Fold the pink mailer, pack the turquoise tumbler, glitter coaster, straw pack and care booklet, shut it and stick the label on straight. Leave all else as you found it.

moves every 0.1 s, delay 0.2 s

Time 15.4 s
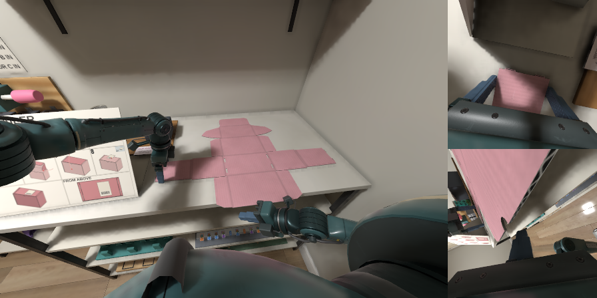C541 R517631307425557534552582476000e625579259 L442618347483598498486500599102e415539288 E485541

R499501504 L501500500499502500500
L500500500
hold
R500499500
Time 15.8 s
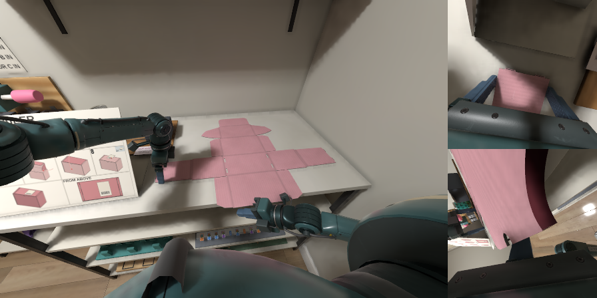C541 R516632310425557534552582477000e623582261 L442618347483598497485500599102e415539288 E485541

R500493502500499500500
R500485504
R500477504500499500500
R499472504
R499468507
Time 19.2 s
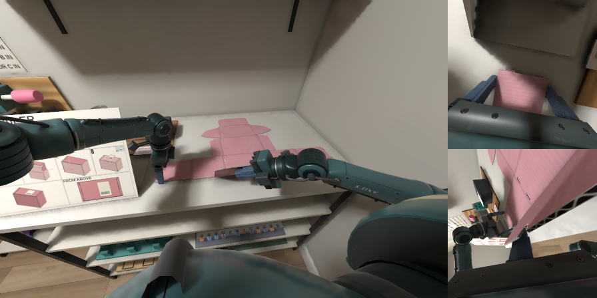C541 R514600328425557533552582477000e623571277 L442618347482598498487500599102e415539288 E485541

hold
hold
R506490495
R511480491
R513475496
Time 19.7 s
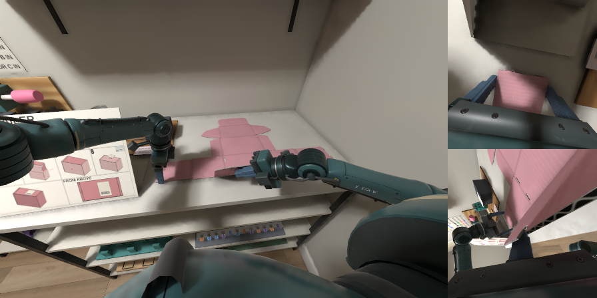C541 R514600328425557533552582477000e623571277 L442618347482598498487500599102e415539288 E485541

R512476505499500500500
R515479507494501502500
R520482502490502504500 L500500499
R522488494488502504500 L500499496503500500500
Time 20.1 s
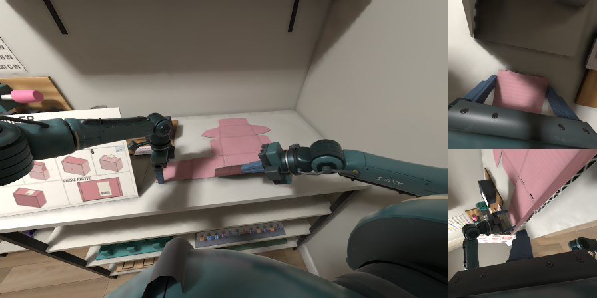C541 R519591327425557533552582477000e628558276 L442618347483598497487500599102e415539288 E485541

R522493489487503504500e504436483 L500497493506500501500
R523495488486504505500e501455479 L500495492508500501500
R526495495484505506500 L501494491510500501500e486484491
R528496503481505507500 L502495488512500501500
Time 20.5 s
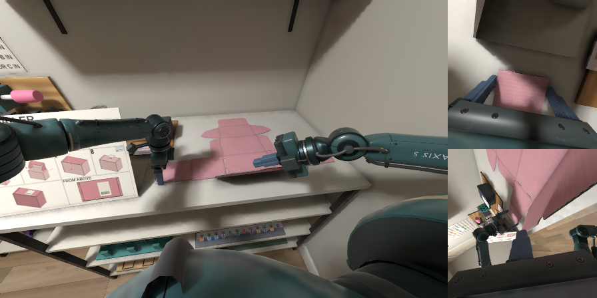C541 R528586325423558526547579462000e631533271 L442618346482598502486496599102e413538287 E485541

R528496507479504508500 L502494486513501502500
R527496508479504509540 L501494485513501502500
R527496508479505509540 L501494485513501502500
R528496508479505508540 L502495484512500502500e483503489
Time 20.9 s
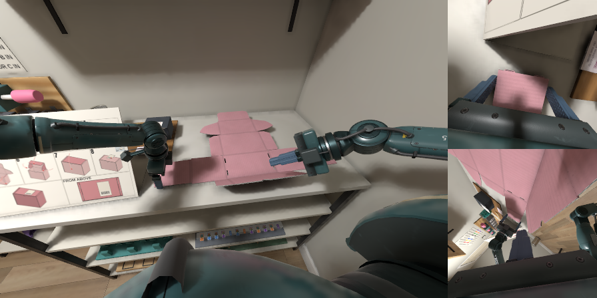C541 R539583325419556517536570439000e632527264 L442615341479596518486479597102e406531283 E485541

R528496508479505508540 L504496484512501501500e473536485
R528496509479505508500e501502501 L503496484513501501500e469562480
R527496509479504507500 L501496484514500502500e475567477
R528496509479504507500 L500496484513499502500e485560478
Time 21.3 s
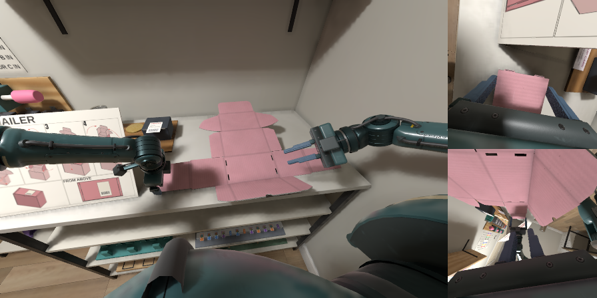C541 R551582329413549507523552418027e632528263 L443613335477591536488461591102e398534278 E485541

R528496510479505508500 L500497483512499502500e491553478
R528496511479505508500 L500497483512499502500e495545479
R525497515479505508500 L501498482512500502500e498539479
R522498519479505507500 L501498482512500503500e500534481
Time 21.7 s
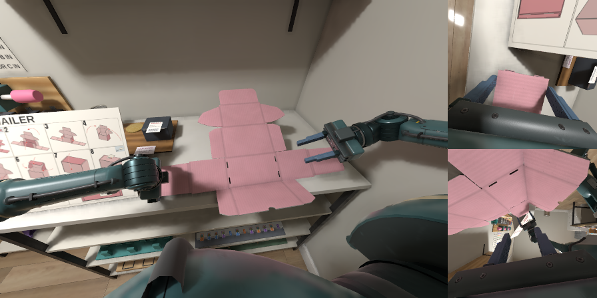C541 R563580333408540499512526404049e632531265 L444610328474581553488443581102e390559268 E485541

R515500523479505507500 L501500487507500502500e501522487
R508502527480505508500 L500502494502500501500
R501503530480505508500
R496504531479505508500
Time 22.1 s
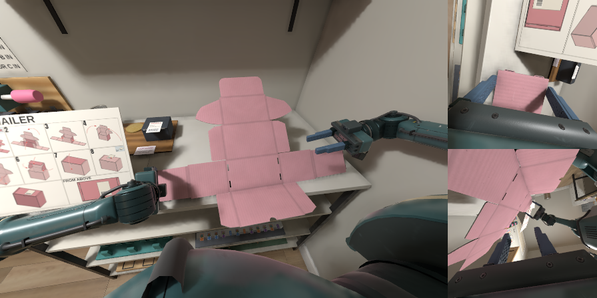C541 R572579340404529495504496400049e631540271 L444608322472569566489429570102e389572261 E485541

R493504530479505508500
R492505530479505508500
R492505531479505507500
R491505531479505507500
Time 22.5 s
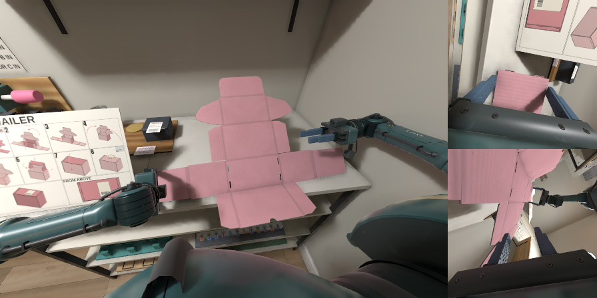C541 R572581353401516495499466406049e625556282 L444608322472569566489429570102e389573260 E485541

R492504530479505508500
R492505529480505508500
R494503521486504505500
hold
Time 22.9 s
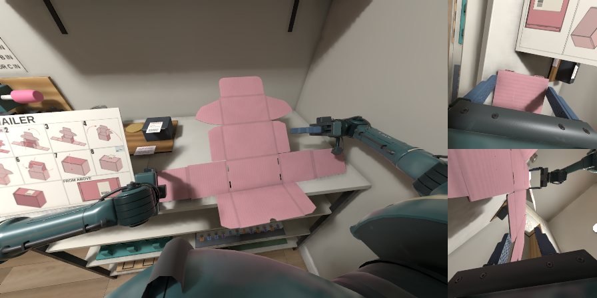C541 R568583366400504499498439421049e616566293 L444608322472569566489429570102e389573260 E485541

hold
hold
hold
hold
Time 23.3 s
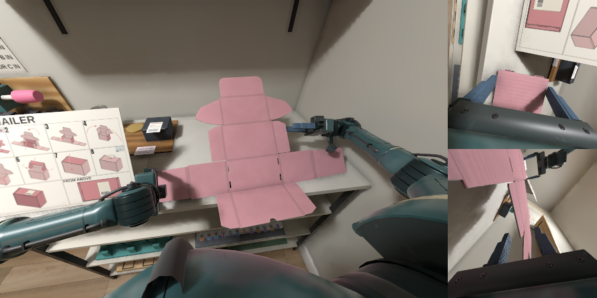C541 R566584371400500502499429430049e611568297 L444608322472569566489429569102e389573260 E485541

R488501499499496500484
R476502499498491500500
R469502499497489500500 L500503499
R470502499497490500500
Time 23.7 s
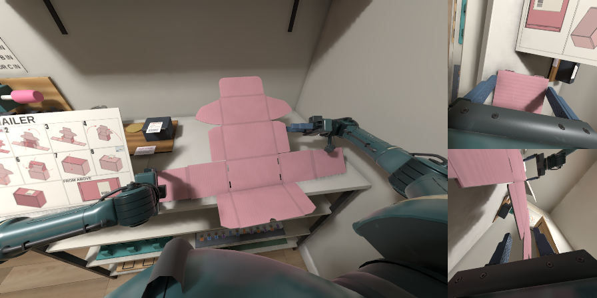C541 R563584371400500498501428430041e611568298 L444608322472569566489429569102e389573260 E485541

R470501499497491500500
R471501499498493499500
R476501500499496499500
R483501500
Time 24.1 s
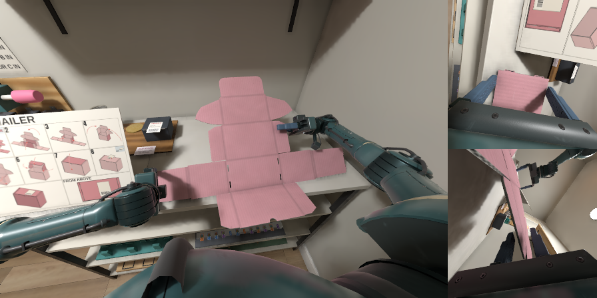C541 R551585370401500484511425434033e602570305 L444608322472569566489429569102e389573260 E485541

R491500500
hold
hold
R500501500500500500467
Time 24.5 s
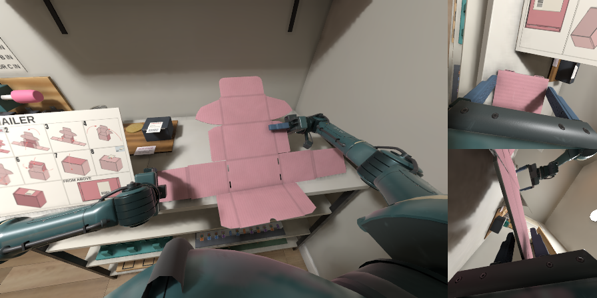C541 R544585370402500481512425435033e599571307 L444608322472569566489429569102e389573260 E485541

hold
R500500500
hold
hold
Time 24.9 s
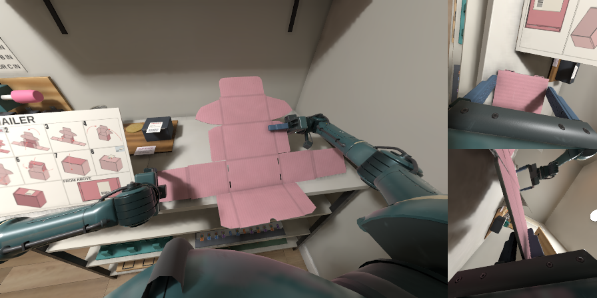C541 R544585370402500481512425435018e599571306 L444608322472569566489429569102e389573260 E485541

hold
hold
hold
hold
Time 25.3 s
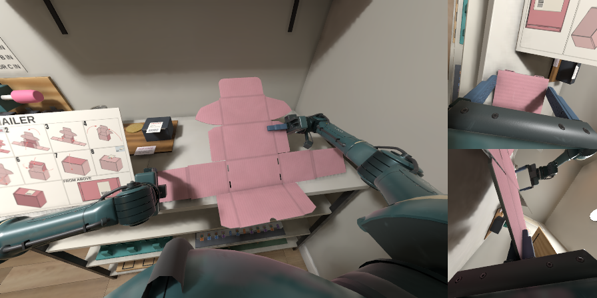C541 R544585370402500481512425435003e599571307 L444608322472570566489430570102e389573260 E485541

hold
L500503499500500501510
hold
L500503499
hold
L501501496
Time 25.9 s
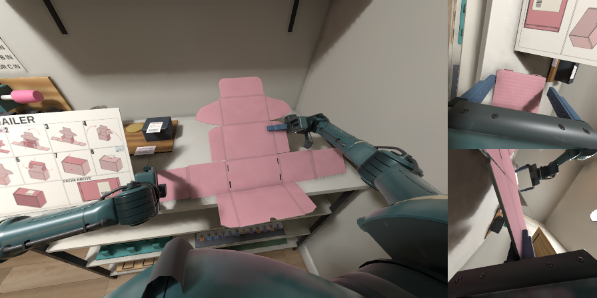C541 R545585370402500482512425435003e599571306 L444608322471569567489429569108e389573261 E485541

L502494492e502507498
R500500500504500501500 L501483489e502511495
R500500499511500502500 L497472489e501509494
R500501499516500503500 L498476490500501497500
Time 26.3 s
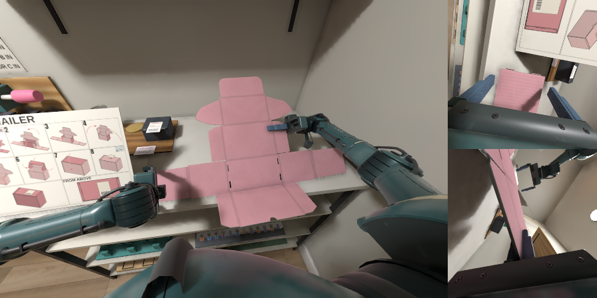C541 R545585370402500482512425435003e599571306 L445606321471569566489429570110e390573260 E485541

R500503498518500503500 L504491492500502492500
R500504496518500504500 L509501494500502489500e497512486
R501506494518500504500 L511504494499503487500e500519482
R501507492518499504500 L513504492499503487460e501520481
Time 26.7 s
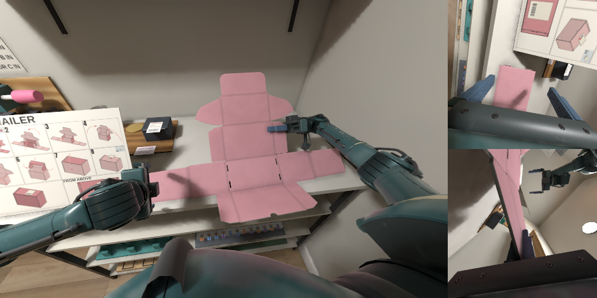C541 R545585370402500481515439422003e600571306 L445598316476571566487430570110e389576257 E485541

R501508490519499504500 L514505491500503487460e502520479
R501509489519499503500 L517507492500503487460e504521480
R502511488518499503500 L520509492500503487460e508523480
R502512487518498504500 L524510492500503486460e512525481
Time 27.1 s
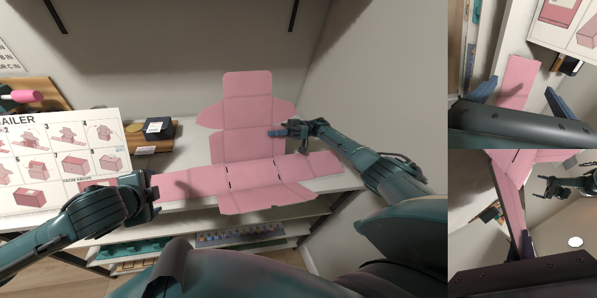C541 R545588366402500481518464408003e601573304 L451600313495574567476434572093e389584249 E485541

R502513486518498504500 L526510493500503486460e514525481
R503513485517498504500 L526509493500504487460e516525482
R503514485517498503500e508503490 L526507493500504487460e518524482
R503512484517498503500e509502490 L527506493500503487460e519523482
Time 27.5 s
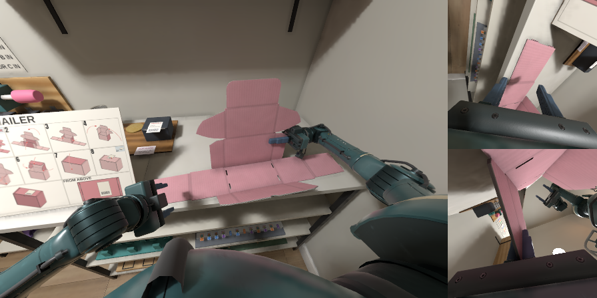C541 R546593361402500479521490403003e604576300 L461605310513574566466441573057e394594241 E485541

R504507484518499504500e510501488 L527505494500503487460e521521481
R504507483517499504500 L526505494499503487465e522520479
R504508483516498503500 L526504494499503487500e523520479
R504509483516498503500 L526502494500503486500e524519479
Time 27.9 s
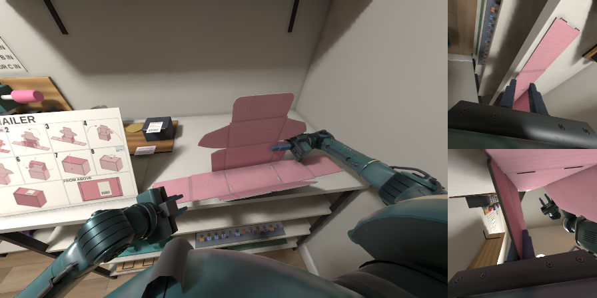C541 R547596355403500477522513403003e608577295 L471607307528571565460447575026e402604234 E485541

R504510484516498503500 L526501494500503486500e524517478
L525500493500503487500e525514478
R499503503494499498500 L524500493500503487500e526513477
R497499512483499496500 L523499493500503487500e522510479
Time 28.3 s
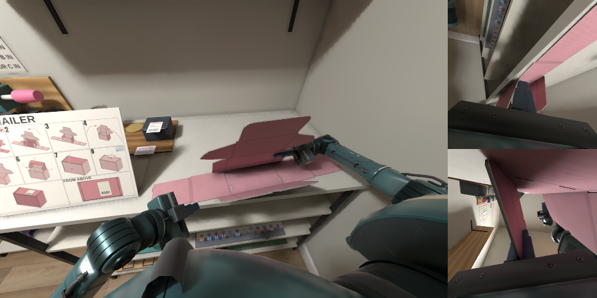C541 R549598348403500476522540411003e612577290 L483608304546563563454457577000e412612225 E485541

R495499516478499495500 L523498493500503487500
R495500517477499494500 L522497492500503487500
R495502518477500494500 L522496492499503486500
R496504514481500495500 L517496494499503489500
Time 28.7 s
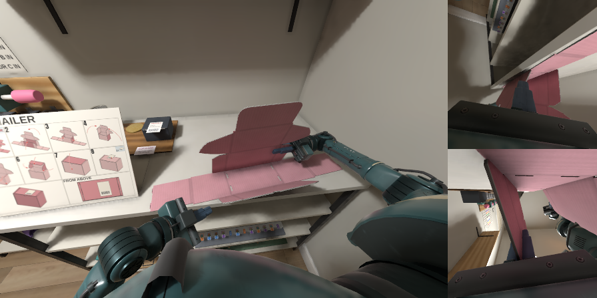C541 R548596352403500475524523406003e610577293 L492607301558554561450465579000e421616216 E485541

R497505507 L508498497
R499505501
hold
hold
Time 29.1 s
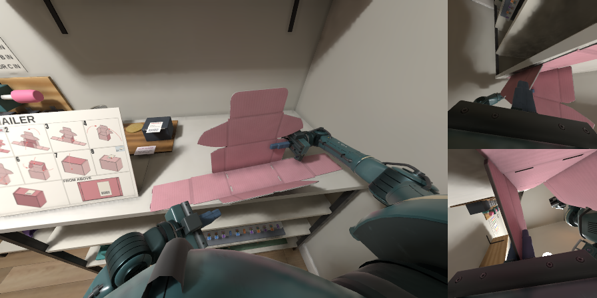C541 R546595357403500475525500403003e605577299 L499606299568546558449473581000e423616213 E485541

L509513513
L516524525500501500500
L513522530
L504514528
L499507525e499499520
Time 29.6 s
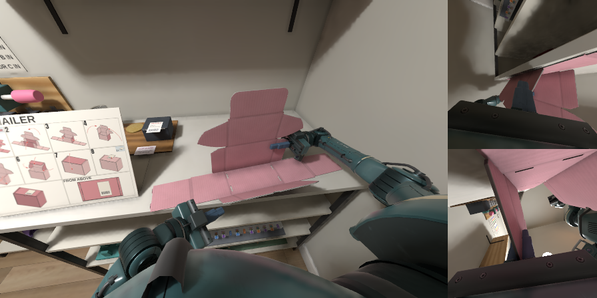C541 R546595357403500475525501403003e605577299 L502611304568546557449473582000e426617216 E485541

L498502523499499499500e499498519
L498498522498500498500
L500496521497502498500
L504496521497505497500
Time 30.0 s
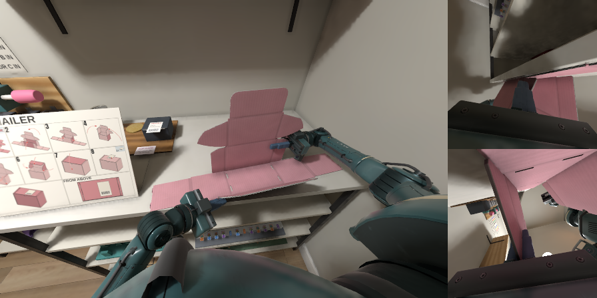C541 R546595357403500475525500403003e605577298 L502615314568545557449473582000e426617224 E485541

L509496520496508496500
R499505499 L514496517496510494500
L517496514496510493500
L522497513495508493500
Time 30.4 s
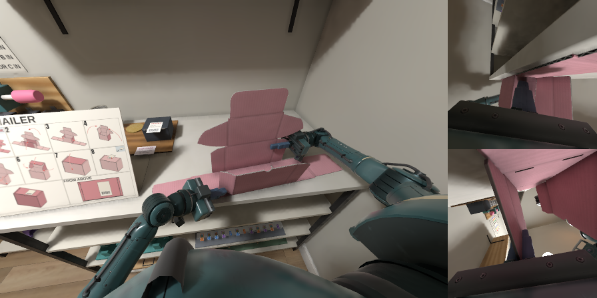C541 R547595357403500476524500403003e605577298 L503613323574545550454480586000e426615235 E485541

L527498511494506494500
L532498510494503494500
L529499509495501494500
L502500507496499494500
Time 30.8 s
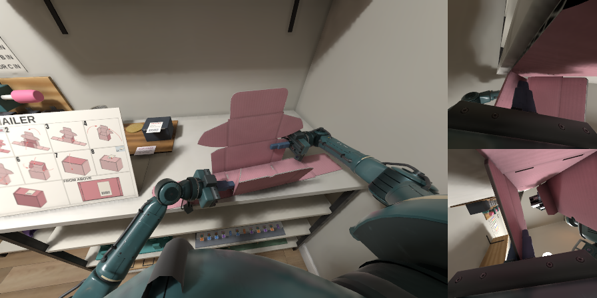C541 R547595357403500475525500403003e605577299 L512612328583541538463490592000e430613245 E485541

L470500506497498494500
L452501503498495496500
L451500500500492499500
L454500501500489500500
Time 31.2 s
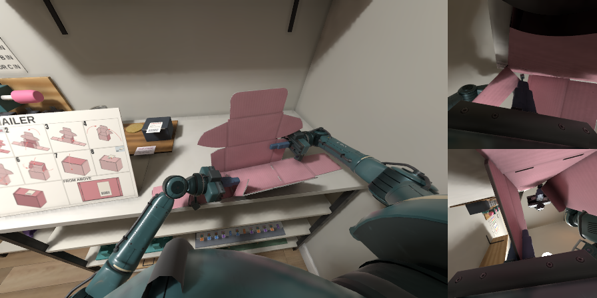C541 R546595357403500475525500403003e605577299 L512612331587535536462499593000e432613247 E485541

L457501507500487500500e480500481
L465501519500486500500
L473501531500486500500
L483500538500490500500
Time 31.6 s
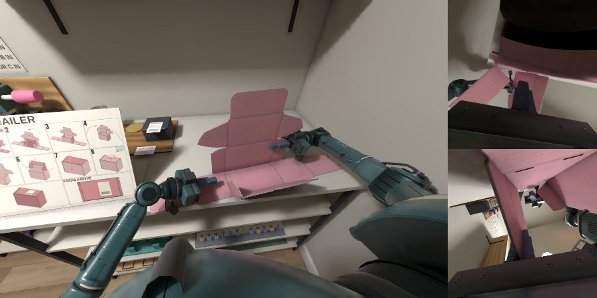C541 R547595357403500475525500403003e605577299 L493611332581534548449500586000e423613238 E485541

L491501539500494500500
L504501533500501500500
L515501522500508501500
L522500509500512501500
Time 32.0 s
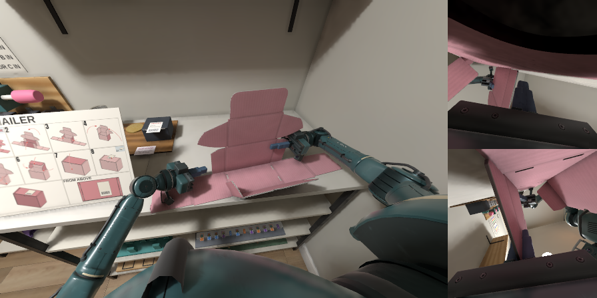C541 R546595357403500475525500403003e605577299 L484611346573534560437500577000e424612244 E485541

L524499498500513500500
L522500487500512500500
L519500479500511500500
L520501477500509500500
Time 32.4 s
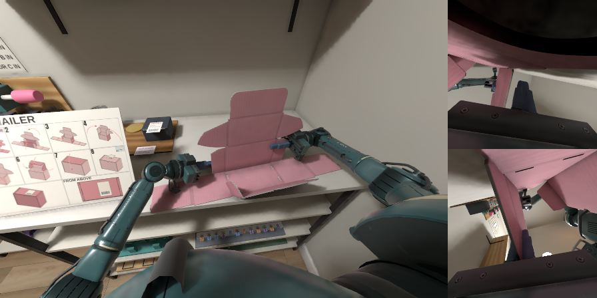C541 R546595357403500475525500403003e605577299 L492611351581534548449500586000e427608254 E485541

L525500480500508500500
L530500486
L531500492
L528501499
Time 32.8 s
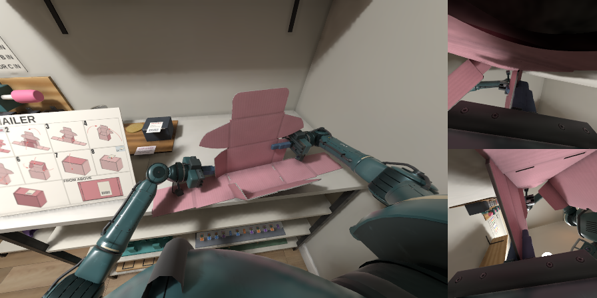C541 R548595357404500473527499404003e605577299 L499611343586534538460499592000e428609253 E485541

L525501504499499500500
L524500512499493500500
L521500516500487499500
L513500512501489499500
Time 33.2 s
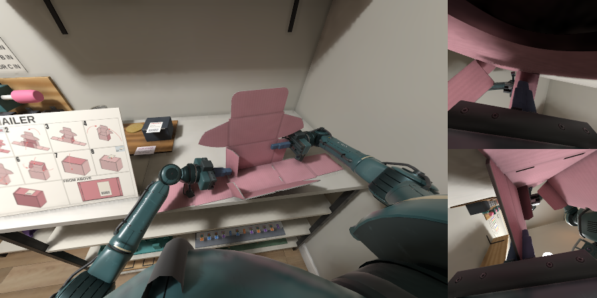C541 R547595357403500475525499403003e605577299 L510612342586535536461500592000e433609255 E485541

L503500503500496500500
L490500492500505500500e486499499
L478500483500510500500e474498496
L464501480500510500500
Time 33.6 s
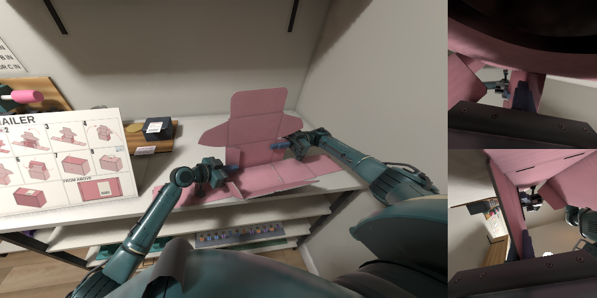C541 R547595357403500475525499403003e605577299 L515612346581534547450500587000e439610254 E485541

L460499481500507500500
L466496485502507502500
L476491488505508505500
L481489489508510507500
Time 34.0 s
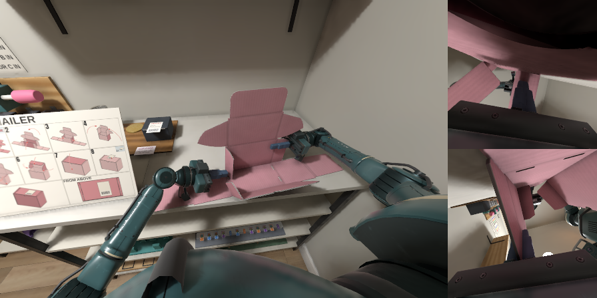C541 R547595357403500475525499403003e605577298 L503611338586534537461500592000e427610251 E485541

L482489489509511509500
L482489489510512510500
L482489489510512509500
L481491490510512509500
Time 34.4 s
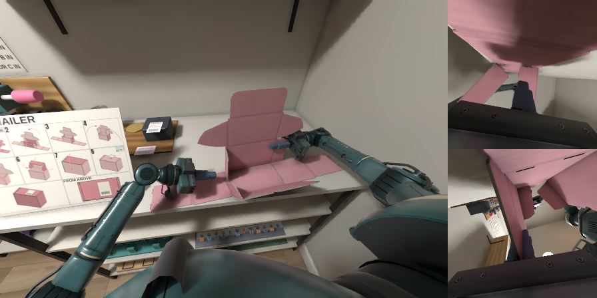C541 R547595357403500475525499403003e605577299 L494607333587540529474487596000e419607251 E485541

L479493491510512510500
L478494491510513510500
L478495491510513509500
L478497492510512509500
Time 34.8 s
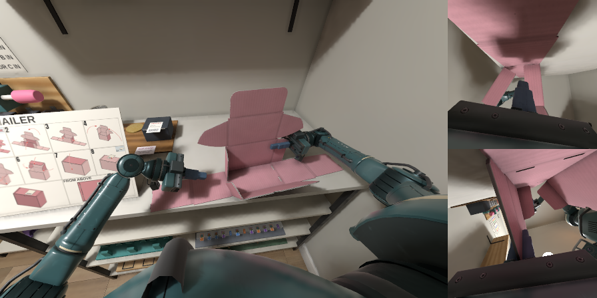C541 R547595357403500475525499403003e605577298 L485603329585548520494470595000e411602252 E485541

L476498492510512510500
L476499493510512510500
L476501494510512510500
L476502494510512510500
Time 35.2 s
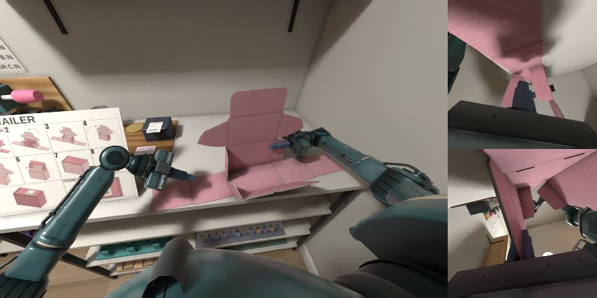C541 R547595357403500475525499403003e605577298 L476601325581558513516457589000e405597253 E485541

L475502494509512509500
L475502495509513509500
L475502496510512510500
L475502495510512510500
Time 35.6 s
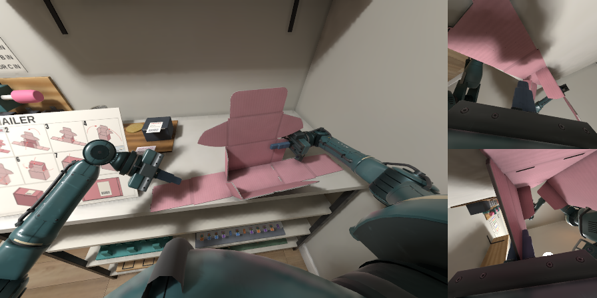C541 R547595357403500475525499403003e605577299 L465601322574567509538449577000e399593253 E485541

L475502495510512510500
L475501495510512510500
L475502495510512509500
L475502496510512509500
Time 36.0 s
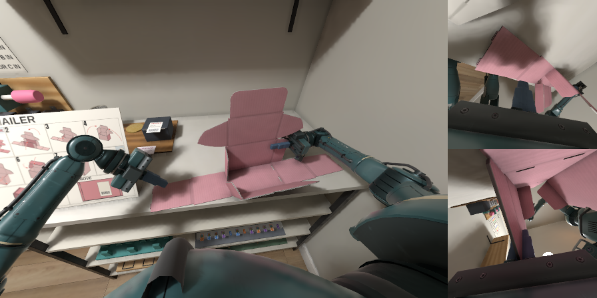C541 R547595357403500475525499403003e605577299 L455602320565576507558445561000e394588251 E485541

L475501496510512510500
L475501496510512510500
L475501496510512509500
L480501497508510508500
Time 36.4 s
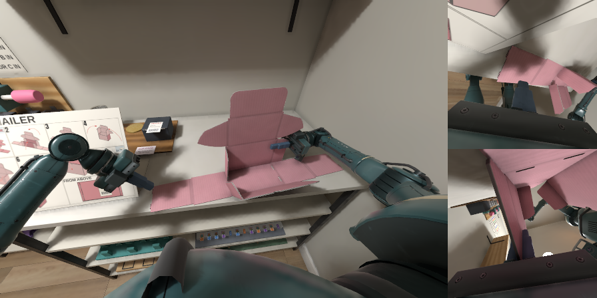C541 R547595357403500475525499403003e605577298 L444602317555583508575447540000e389584248 E485541

L486501498505507506500
L493501499
L497501500501501501500
hold
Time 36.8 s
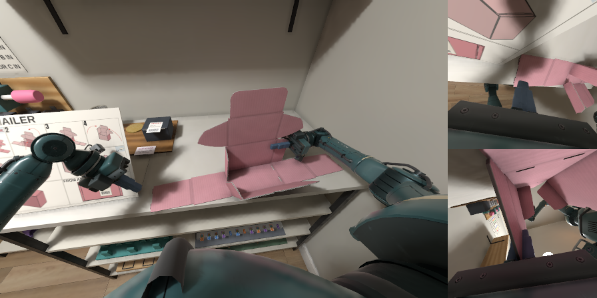C541 R547595357403500475525499403003e605577299 L436602316546588511585453523000e385581245 E485541

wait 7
L500501501
hold
hold
hold
R501500500498500502500
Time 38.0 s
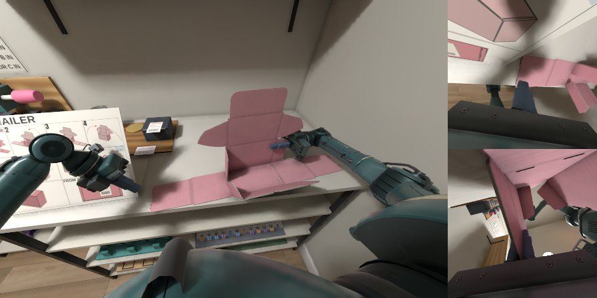C541 R547595357403500475525499403003e605577298 L435603316545588511586453522000e385581244 E485541

R504495501497500505500 L500503501
R506493502496499507500 L500515501
R505493503496499507500 L500529500
R504495504496500506500 L499537500
R503497505495500505500 L502536501
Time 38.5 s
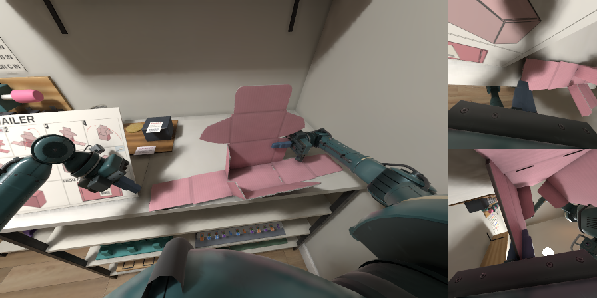C541 R548594357403494475525498403003e604577299 L435605316545588511586453522000e385582243 E485541

R502498505495500503500 L515523504
R500500505495499502500 L528507507
R500501504496499502500 L532493507
R499502503497499501500 L524482506
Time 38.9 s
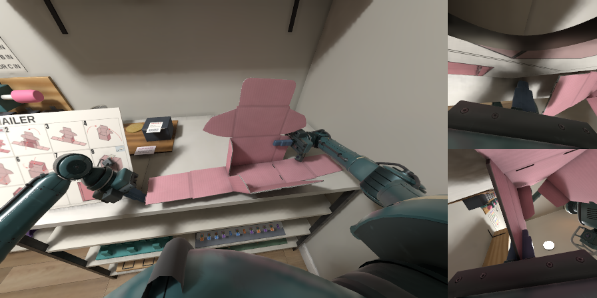C541 R550592359404488475526492404003e602578301 L436618317545588511586453522000e388587242 E485541

R498502500499499500500 L516469505
R496503499500500498500 L514461504500500500540
R494503498501500497500 L515457504500500500540
R493504498502500495500 L515458504500500500540
